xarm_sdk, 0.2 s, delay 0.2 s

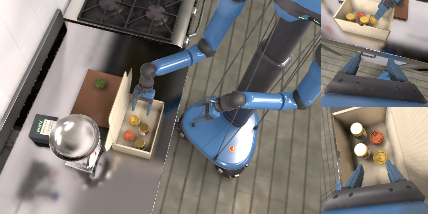R 557 -270 971, 43 23 -87, 48 -88 0, 64. L 390 -63 1020, 45 -50 -74, -80 -60 -7, 76. Base. Camera 1022 232 2469, -33 -27 -90, -71 70 5
right.set_servo_cartesian([556.9, -269.6, 971.3, 179.7, -29.3, 28.7])
right.set_gripper_position(583)
left.set_servo_cartesian([389.5, -62.7, 1019.8, -174.2, -42.0, -57.0])
left.set_gripper_position(687)
base.move(0.0, 0.0, 0.0)

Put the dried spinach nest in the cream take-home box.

right.set_servo_cartesian([478.6, -287.7, 1013.5, 178.7, -26.0, 23.8])
left.set_servo_cartesian([389.4, -62.6, 1019.9, -174.2, -42.0, -57.0])
